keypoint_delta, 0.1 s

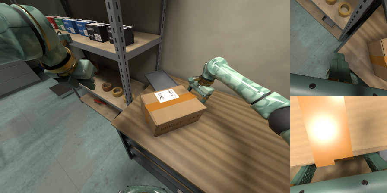R 280 424 391, -18 98 -8, -38 0 92, 90. L -203 231 286, 2 91 42, 100 0 -6, 0. Base. Head 3 45. Camera 498, 0 71 71, 100 0 0

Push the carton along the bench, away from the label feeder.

R477500491501499499499499499 L500500500 B500500500
